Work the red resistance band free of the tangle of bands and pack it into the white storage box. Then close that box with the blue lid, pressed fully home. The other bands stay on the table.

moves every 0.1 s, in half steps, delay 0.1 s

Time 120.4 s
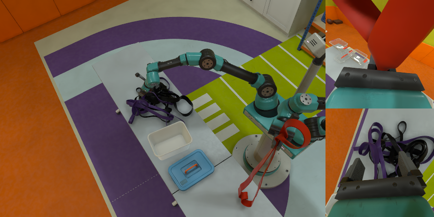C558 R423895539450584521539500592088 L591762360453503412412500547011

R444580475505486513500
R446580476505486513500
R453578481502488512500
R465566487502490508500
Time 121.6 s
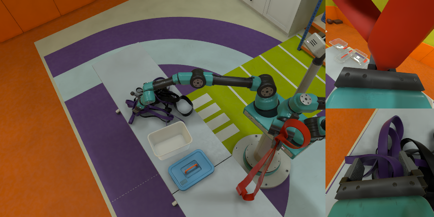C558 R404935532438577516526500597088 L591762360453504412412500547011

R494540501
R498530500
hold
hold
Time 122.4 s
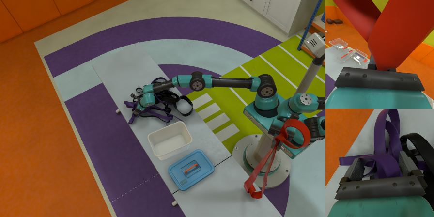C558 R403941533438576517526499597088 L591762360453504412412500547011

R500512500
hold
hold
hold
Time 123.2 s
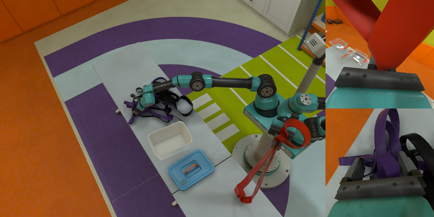C558 R403941533438577518526499597081 L591762360453503412412500547011

R502512498498500500490
R502512498496500499490
R500510498496500499490
R502510498498500500490
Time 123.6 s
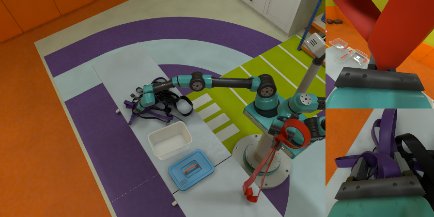C558 R403941533438577517526499597063 L591762360453503412412500547011

R502512498498500500490
R502512498498500498490
R502510498498500498490
R502510498498500500490
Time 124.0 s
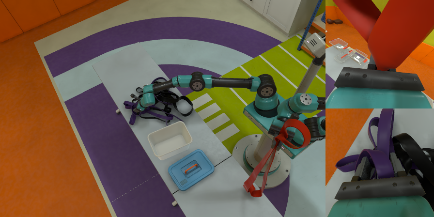C558 R403941533438577517525499597046 L591762360453504412412500547011

R500510500498500500490
R500510500498502498490
R502510502498502498490
R502512502500500500490
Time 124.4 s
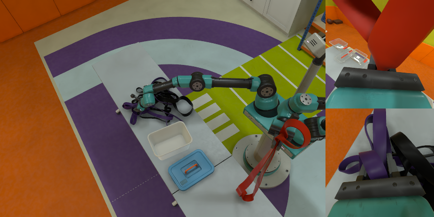C558 R403942532438577517526500597030 L591762360453503412412500547011

R500510502500500500490
R500512502500500498490
R501512504500500498490
R503512504500500498490
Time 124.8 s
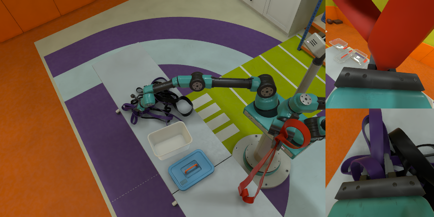C558 R403942532438577516525500597023 L591762360453503412412500547011

R503512504502500498490
R501512504502502500490
R502512502500502500490
R503512504500500498490
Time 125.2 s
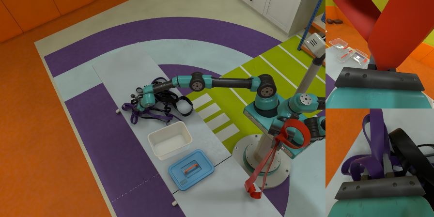C558 R403942532437576516526500597019 L591762360453504412412500547011

R503512504502500498491
hold
hold
hold
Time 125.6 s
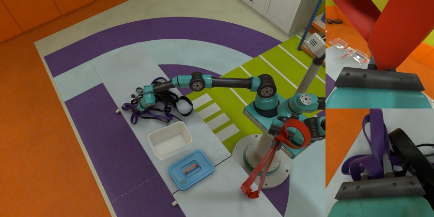C558 R403942532437576516526500597018 L591762360453504412412500547011

hold
hold
hold
hold
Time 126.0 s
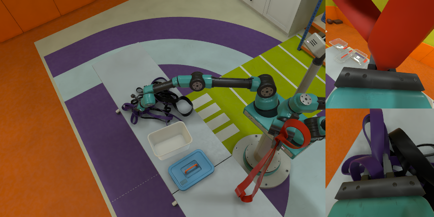C558 R403942532437576516526500597018 L591762360453503412412500547011

hold
hold
hold
hold
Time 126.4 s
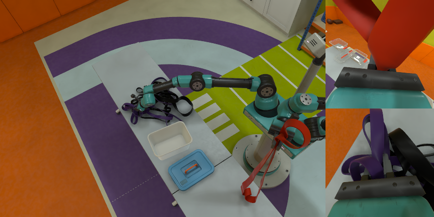C558 R403942532437576516526500597018 L591762360453503412412500547011

hold
hold
hold
hold
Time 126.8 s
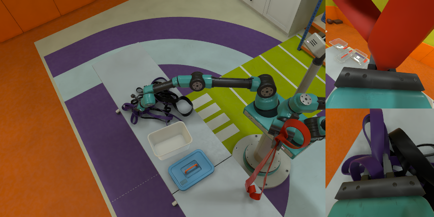C558 R403942532437576516526500597018 L591762360453504412412500547011

R513514514501502494500
R527516523498504492500
R535518530498504490500
R539522533500506488500
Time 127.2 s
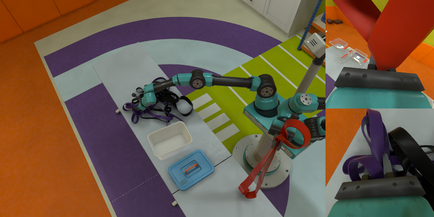C558 R406941534438577516527501596018 L591762359453504412412500547011

R542524534500506488500
R541522530500506488500
R539520529500506488500
R538518527500504488500
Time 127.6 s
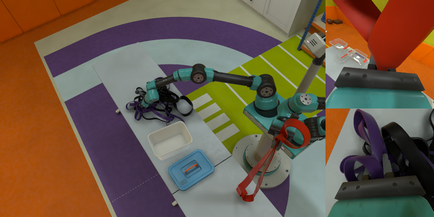C558 R413943541444581518531501595017 L591762360453503412412500547011

R534514528500504490500
R530510525500504492500
R520510516501504494500
hold
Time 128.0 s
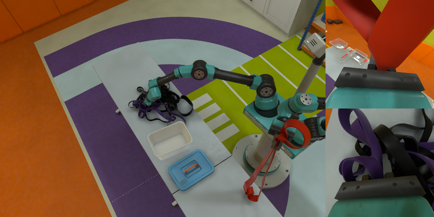C558 R419944546448584518533501594017 L591763360453504412412500547011

hold
hold
hold
R507506505
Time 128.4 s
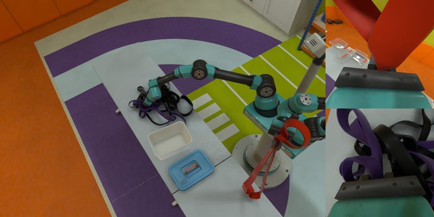C558 R420944546448584518534501594017 L591763360453504412412500547011

hold
hold
hold
hold
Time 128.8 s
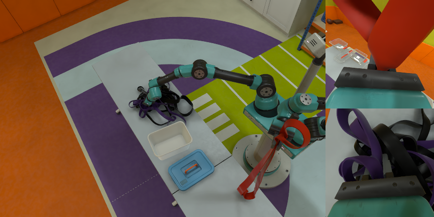C558 R420944546448584518534501594017 L591762360453504412412500547011

hold
hold
hold
hold
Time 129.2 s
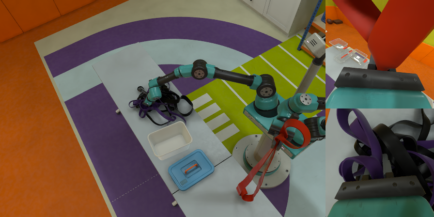C558 R420944546448584518534501594017 L591763360453503412412500547011

hold
R505500503501500496525
R505492503
hold
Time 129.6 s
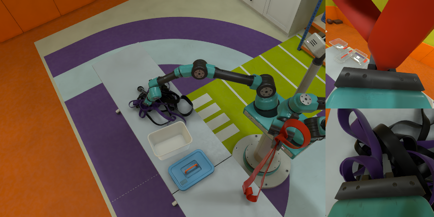C558 R420944546449584518534501594025 L591763360453504412412500547011

R505498503
R512486500501502496500
R522470496501504496500
R527456492499504494500
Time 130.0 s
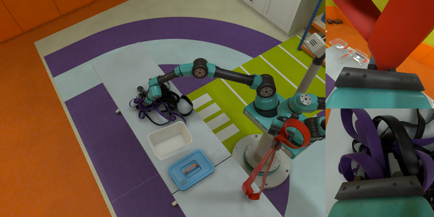C558 R422941546451585519535500594042 L591762360453504412412500547011

R531448492499504494500
R533442491499504494500
R531444490499506494500
R531444490498506492500
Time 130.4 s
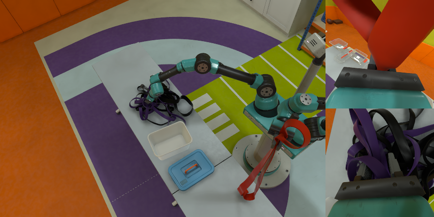C558 R429929544454587519538499593042 L591762360453504412412500547011

R532442487498504492500
R532444489499504494500
R532446489497506495500
R534444487497504495500
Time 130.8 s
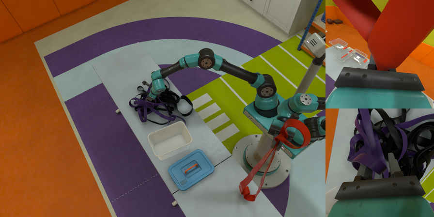C558 R436917541459589520541499591042 L591762360453504412412500547011

R536440484
R538438484499500496500
R538442484
R532450485499500496500
